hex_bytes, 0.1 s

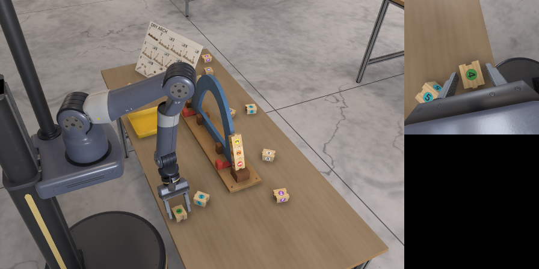R -80 1142 832, 22 87 -45, -89 -1 -45, 66. Base. Camera 1170, 0 67 74, 100 -1 0

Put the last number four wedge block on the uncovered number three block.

7F080181E800800800662800800800
